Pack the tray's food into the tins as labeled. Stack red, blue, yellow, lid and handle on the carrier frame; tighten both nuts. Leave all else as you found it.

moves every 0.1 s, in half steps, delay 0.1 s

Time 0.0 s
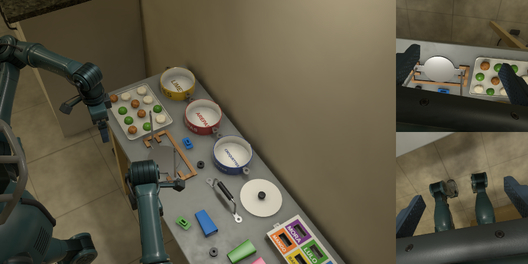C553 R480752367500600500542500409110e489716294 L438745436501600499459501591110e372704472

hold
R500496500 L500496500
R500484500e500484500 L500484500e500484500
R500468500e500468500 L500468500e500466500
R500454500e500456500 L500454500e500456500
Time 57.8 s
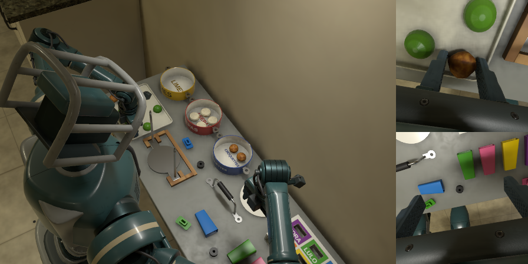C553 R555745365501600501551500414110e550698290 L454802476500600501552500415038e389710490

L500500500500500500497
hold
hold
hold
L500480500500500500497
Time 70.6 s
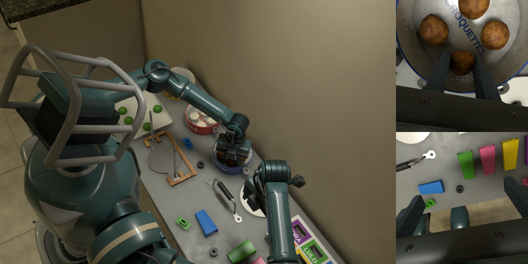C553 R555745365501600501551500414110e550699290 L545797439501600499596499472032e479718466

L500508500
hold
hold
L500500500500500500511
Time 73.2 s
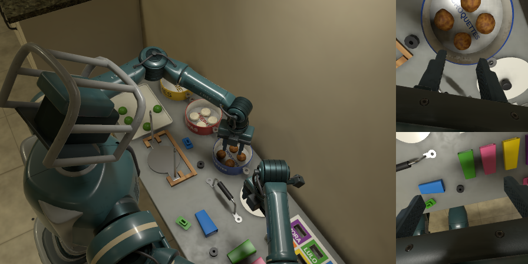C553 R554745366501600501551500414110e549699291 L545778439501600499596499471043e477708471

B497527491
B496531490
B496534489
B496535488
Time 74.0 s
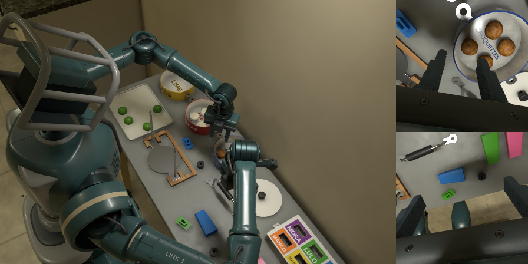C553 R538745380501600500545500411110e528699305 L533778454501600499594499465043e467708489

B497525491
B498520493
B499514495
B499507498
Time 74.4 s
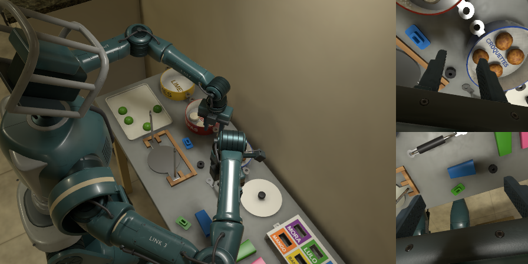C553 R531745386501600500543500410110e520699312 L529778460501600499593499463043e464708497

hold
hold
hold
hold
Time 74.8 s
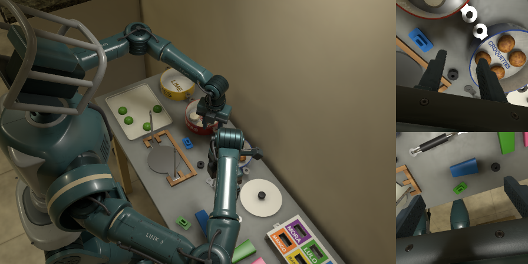C553 R531745387501600500542500409110e518699313 L528778461501600499593499463043e463708498

hold
R500500487500502500500 L481502508500500500503
R500500473500506500500 L460506517
R499500462500510500500 L431510533
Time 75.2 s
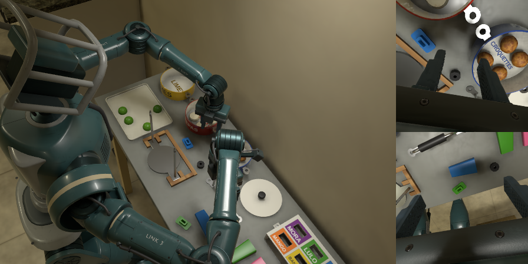C553 R531745385501600500541500409110e518699312 L526778462501600499593499463046e462708499

R498500456500510500500 L405514544
R498500459500510500500 L386518552
R498500469 L381518553
R499500482500504500500 L377518555
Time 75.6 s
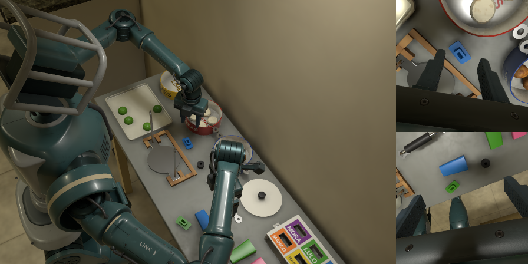C553 R530745377501600501535500406110e513700304 L505781472501600499593499463046e449707514

L379518555
L379518555
L379518555e379498539
L378518554e373500527
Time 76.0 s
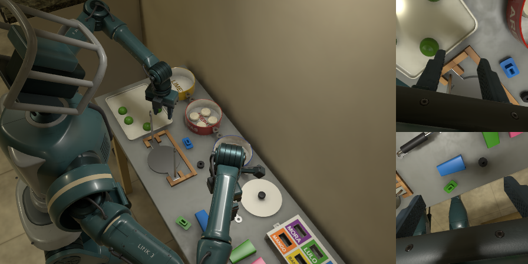C553 R530745375501600501534500406110e512701302 L480785483501600499593499463046e425708526

L379518555502500501500e365500517
L379518555
L383520553
L403528543
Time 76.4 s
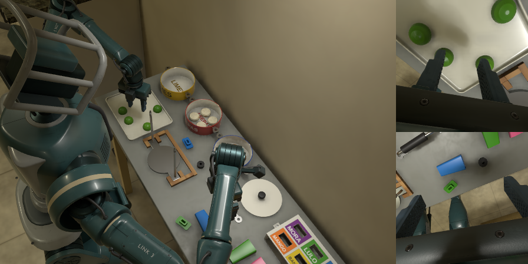C553 R530745375501600501534500406110e512701302 L454789495501600500593499462046e396708530

L428534533
L458536519
L480534510
L495522504
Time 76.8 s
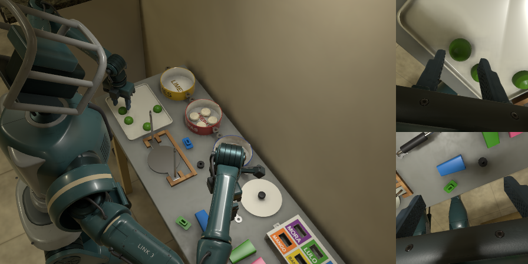C553 R530745375501600501534500406110e512701302 L441796501501600500593499462046e377709527

L499508502
hold
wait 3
L503498500
hold
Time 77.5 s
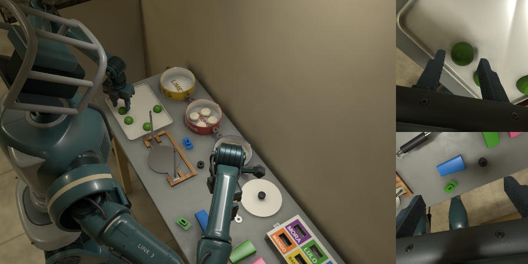C553 R530745375501600501534500406110e512701302 L440798501501600500593500462046e377710527

hold
hold
L500504500
L500508500
L500510500
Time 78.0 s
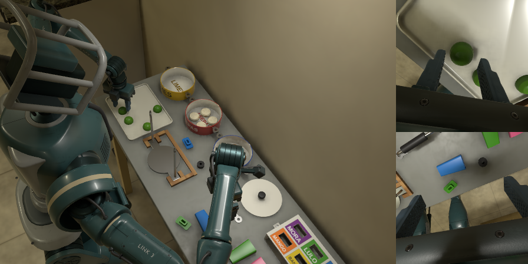C553 R530745375501600501534500406110e512701302 L441798501501600500593500462046e378710527

L500510500
L500510500
L500510500
L500510500
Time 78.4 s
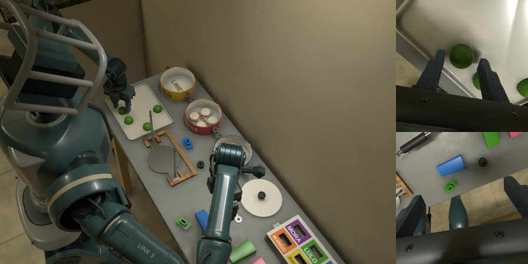C553 R530745375501600501534500406110e512701302 L441800502501600500593500463046e379710527

L500510500
L500510500
L500510500
L498508499
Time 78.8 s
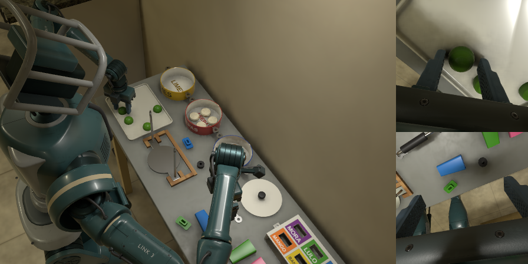C553 R530745375501600501534500406110e512701302 L441802501501600500593500462046e380711528

hold
hold
L500500500500500500497
L502500501500500500496
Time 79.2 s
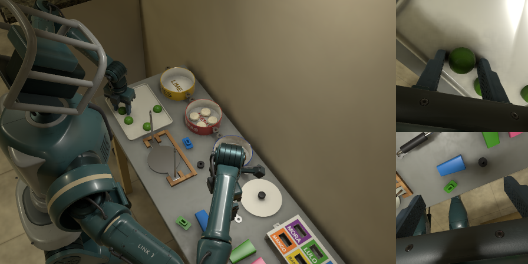C553 R530745375501600501534500406110e512701302 L441803501501600500593500462046e380711528

hold
L500500500500500500497
hold
L500500500500500500497
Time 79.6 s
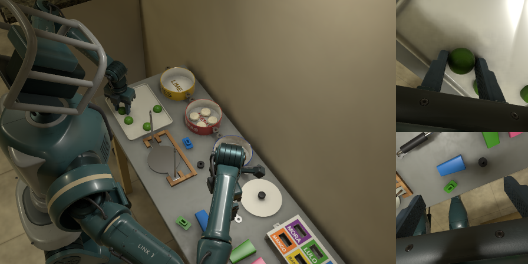C553 R530745375501600501534500406110e512701302 L441803501501600500593500462039e380711528

hold
L500500500500500500497
hold
hold
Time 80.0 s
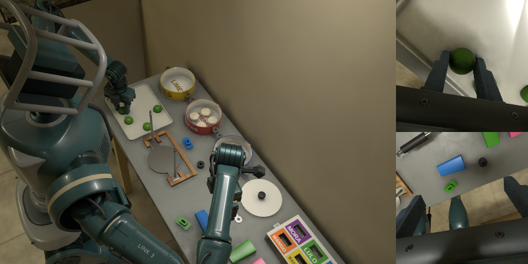C553 R530745375501600501534500406110e512701302 L441803501501600500593500462034e380711528

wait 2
L500482500
L503464502
L513446512500498500497
L529442521500494500496
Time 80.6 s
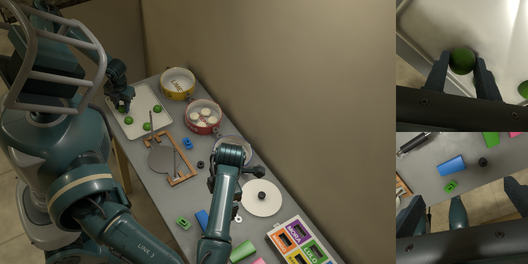C553 R530745375501600501534500406110e512701302 L441799502501600500593500463034e379710527

L555452541500490500500
L579468561500490500500e558490516
L593478572499488502500e577486517
L597482574500488500500e582488514
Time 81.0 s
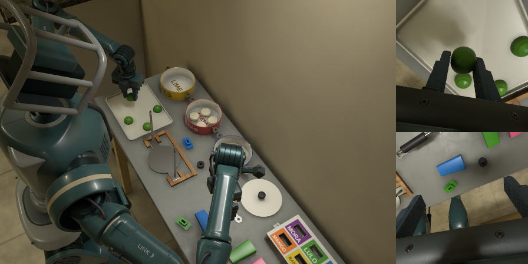C553 R530745375501600501534500406110e512701302 L452789510501600500595499468032e383708529

L598482573500488500500e583490509
L598484573501488498500
L598486573501486498500
L597490574500486500500
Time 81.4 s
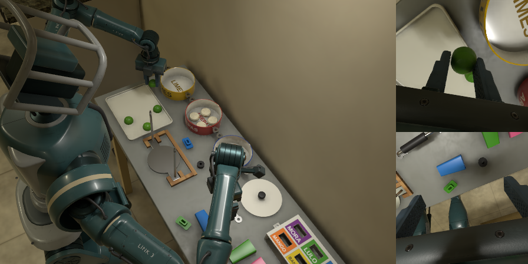C553 R530745375501600501534500406110e512701302 L472785525500600500597499477032e401706530

L592494571502488501500
L585504566503490500500
L561526548501492498500
L536550532
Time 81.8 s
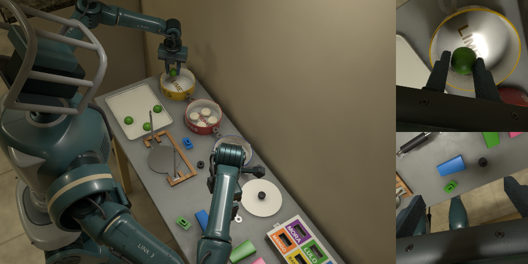C553 R530745375501600501534500406110e512701302 L492784540500600500599500485032e420708528

L515560516503498500500
L505560506
L500548503
L499534502
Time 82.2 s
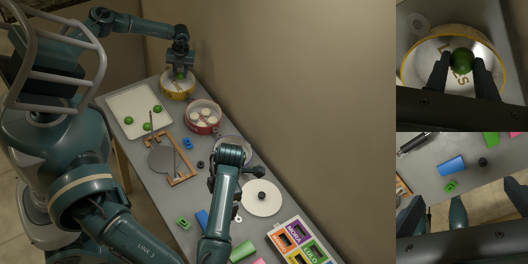C553 R530745375501600501534500406110e512701302 L497795544500600500599500488032e429714525

L500522500
L500514500
L500508500
hold
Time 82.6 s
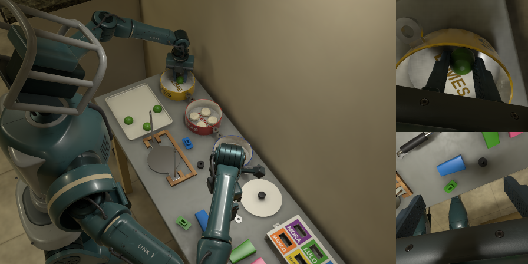C553 R530745375501600501534500406110e512701302 L497801544501600500599499488032e430717524

hold
hold
L500500500500500500511
hold
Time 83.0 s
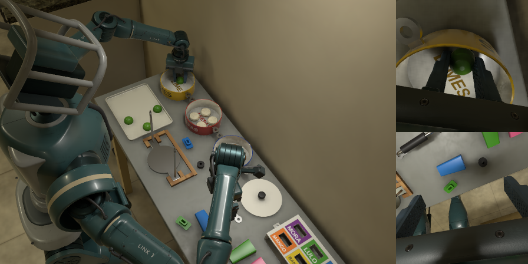C553 R530745375501600501534500406110e512701302 L497801544501600500599499488033e430717524

hold
hold
L498490499
L498470499e491478506
L498446499e488466509
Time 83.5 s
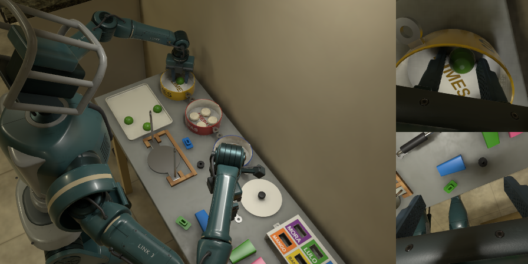C553 R530745375501600501534500406110e512701302 L497800544501600500599499488043e430717524

L495424494
L480426477
L459452455498502499500
R500500500 L440480433499504502500
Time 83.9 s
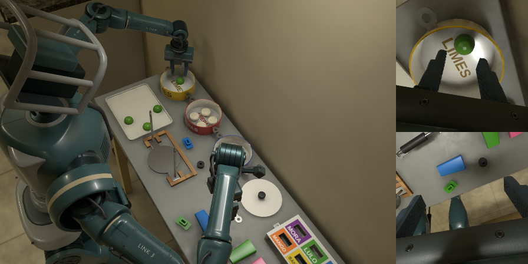C553 R530745375501600501534500406110e512700302 L495787542501600501599499488043e424709527

L423496415499506502500
L416506405500506500500
L413512403500506500500
L413514403499506502500e436500505
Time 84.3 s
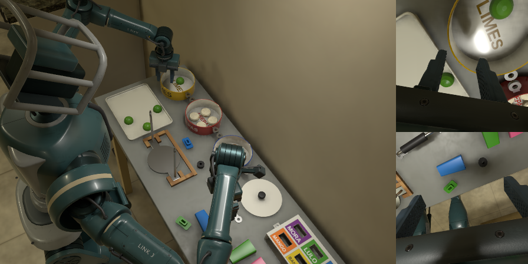C553 R530745375501600501534500406110e512701302 L480785525501600501599499484043e408706530

L413516403e443500503
L413518403497504500500
L414518404497506500500
L424522414499506502500
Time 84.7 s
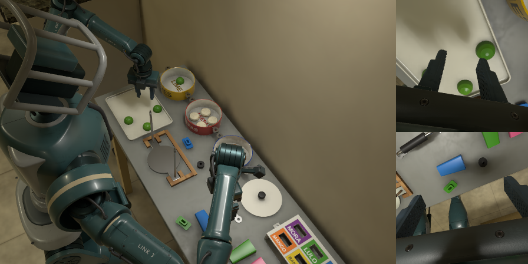C553 R530745375501600501534500406110e512701302 L462788505501600500598499481043e395707530

L440532433
L462536457
L478536476
L493526490500502500500
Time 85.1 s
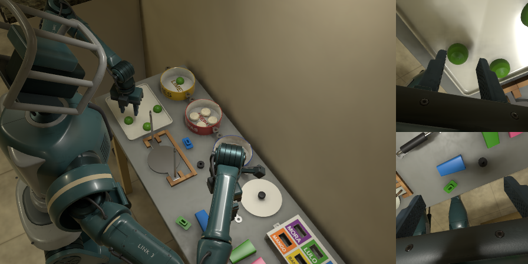C553 R530745375501600501534500406110e512701302 L449794491500600500598500478043e392710530

L498514499
L500504500
hold
hold
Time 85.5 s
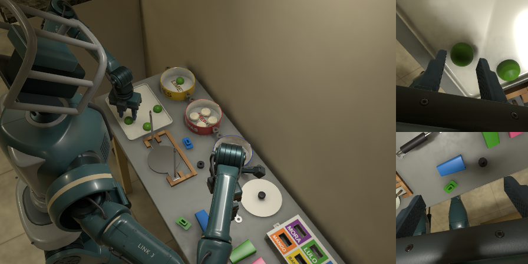C553 R530745375501600501534500406110e512700302 L448798489500600500597500477043e393711530

L500502500
L500506500
L500510500
L501510498
L500510500
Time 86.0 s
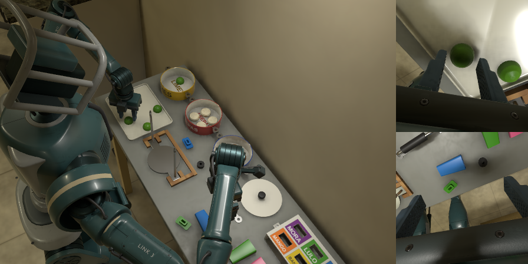C553 R530745375501600501534500406110e512700302 L448799489500600500597500477043e393712530

L500510500e509496502
L500510500
L500510500
L500510500
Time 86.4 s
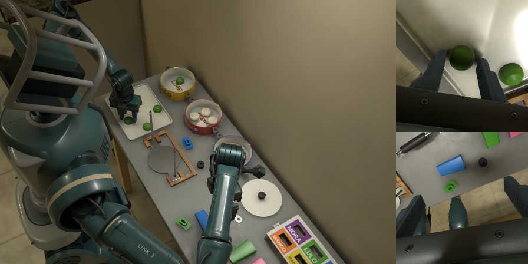C553 R530745375501600501534500406110e512701302 L448801489500600501597500477043e395712530

L500510500
L500508500
hold
hold
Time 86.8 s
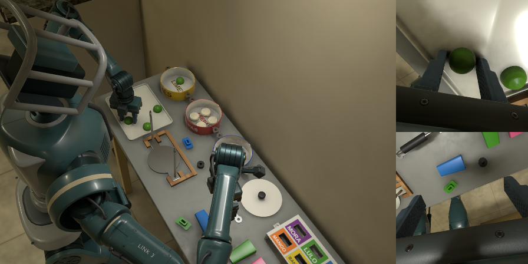C553 R530745375501600501534500406110e512701302 L448803489500600500597500477043e396712530

L500500500498500499497
L500500500498500499496
hold
L500500500500500500497
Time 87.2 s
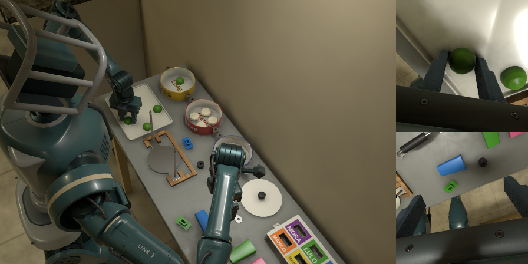C553 R530745375501600501534500406110e512701303 L448803489501600500597499477039e395712530

hold
L500500500500500500497
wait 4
L500482500500500500497
L503462502500498500496
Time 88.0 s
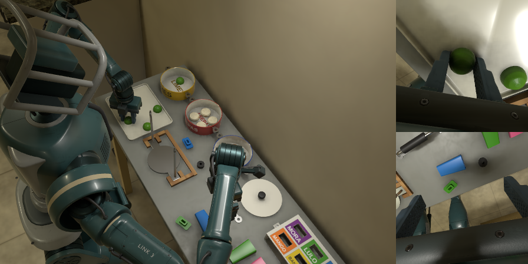C553 R530745375501600501534500406110e512701302 L448803489501600500597499477034e395712530

L514446511500484500500
L528442523502468501500
L555452543500454500500
L578468563500446500500
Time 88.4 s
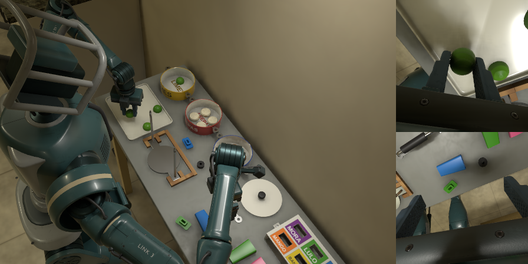C553 R530745375501600501534500406110e512701302 L451793491501600500599499489032e392710530

L591480572499440502500e555488503
L595482576500436500500e562486501
L597482577500434500500e564490498
L593484576500434500500e568496496
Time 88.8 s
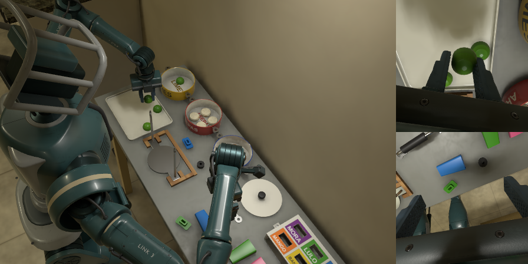C553 R530745375501600501534500406110e512701302 L469787506500600500595500531032e402707530

L594486578501434498500e570498493
L594490578501436498500
L591494575500440500500
L583502569500446500500
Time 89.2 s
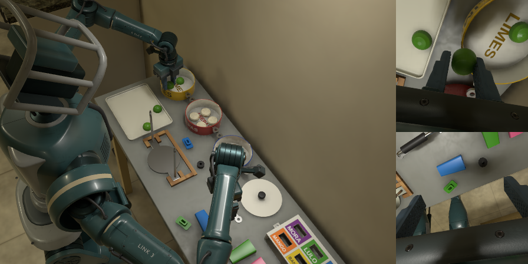C553 R530745375501600501534500406110e512701303 L489784522501600499570500572032e417707529

L560526550503460500500
L537550530503474500500
L516562515503486500500
L505558506
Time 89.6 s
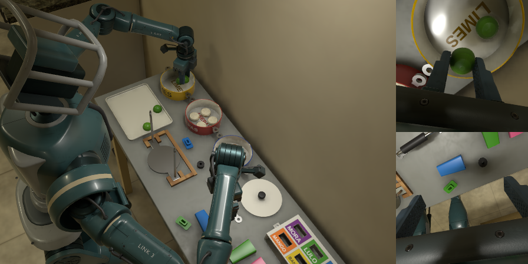C553 R530745375501600501534500406110e512701303 L503789533501600499544500590032e431711524

L499546502
L499534502
L500524500
L500516500
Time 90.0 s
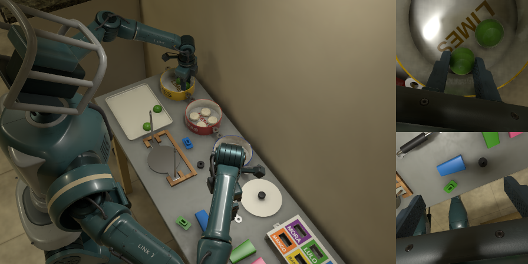C553 R530745375501600501534500406110e512701303 L503799533501600500542500591032e434716522

hold
hold
L500500500
hold
L500500500500500500511
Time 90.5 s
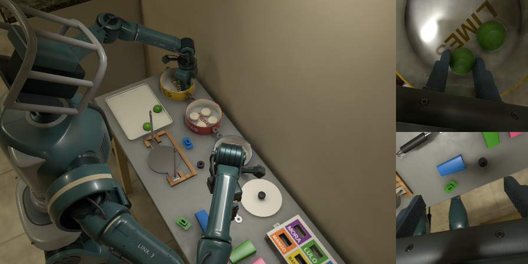C553 R530745375501600501534500406110e512701302 L503801533501600500542499591032e434717522

hold
hold
hold
L500498500
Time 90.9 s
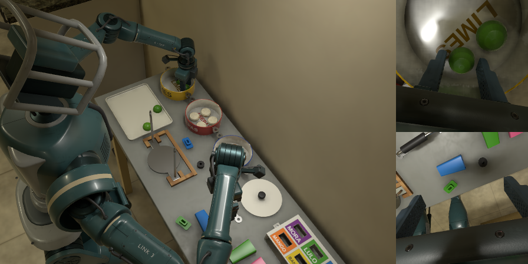C553 R530745375501600501534500406110e512701302 L503801533501600500542499591043e434717522

L500480500
L498458499500502500500
L496432495500508500500
L489422484500518500500
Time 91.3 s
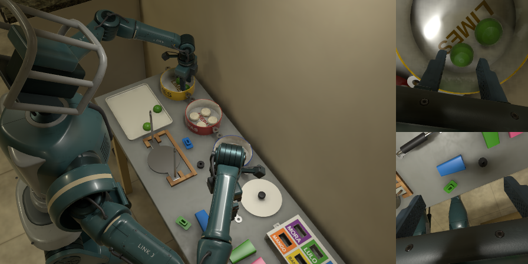C553 R530745375501600501534500406110e512701303 L503795533501600500543499590043e433715523

L471440459500532500500
L451470431499546502500e450470520
L435494409499556502500
L428506396499564502500
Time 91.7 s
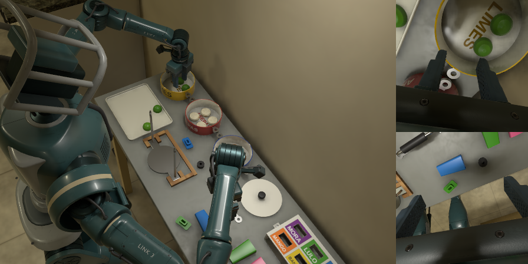C553 R530745375501600501534500406110e512701303 L496784523501600500566499576043e425708526

L424514391499568502500
L422518390499568502500
L422520390499566502500
L426522395497562500500e489506502
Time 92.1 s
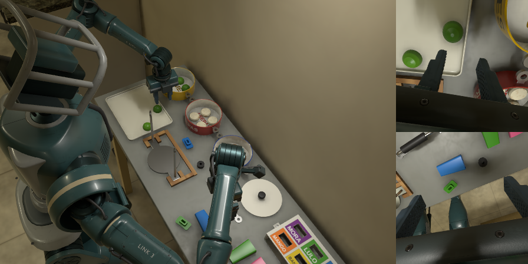C553 R530745375501600501534500406110e512701303 L480787500500600500593500536043e415707529

L438530412498554499500e500506500
L453536435500542500500
L473538463499526502500
L489534482499510502500
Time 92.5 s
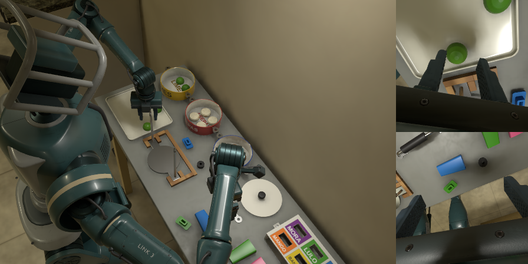C553 R530745375501600501534500406110e512701303 L468794483501600500600499501043e415709529

L498520493
L498508499500500500500
hold
hold
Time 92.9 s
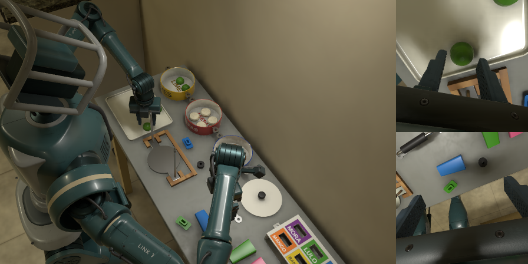C553 R530745375501600501534500406110e512701303 L467797482500600500600500498043e416712529

hold
L500504500
L500508500
L500510500
L500510500
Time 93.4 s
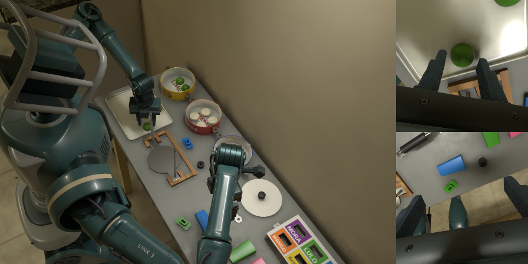C553 R530745375501600501534500406110e512701303 L467799482500600500600500498043e416712529

L500510500
L500510500
L500510500
L501510498
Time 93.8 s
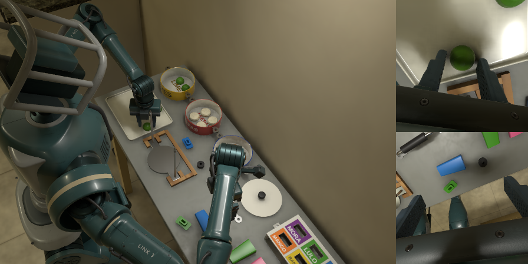C553 R530745375501600501534500406110e512701302 L467801482500600500600500498043e417713528

L501510498
L500508500
L500506500
L500502500
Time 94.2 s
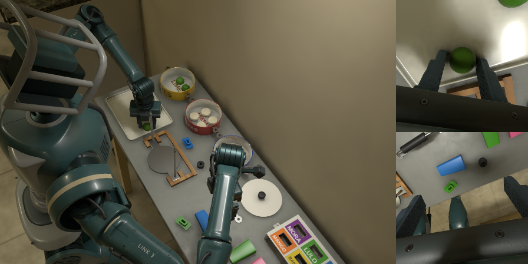C553 R530745375501600501534500406110e512701303 L467803482500600500600500498043e418714528

hold
L500500500500500500497
L500500500500500500496
hold
L500500500500500500497
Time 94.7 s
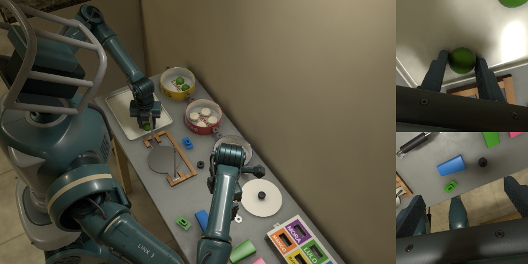C553 R530745375501600501534500406110e512701303 L467803482500600500600500498039e418714528

hold
L500500500500500500497
hold
hold
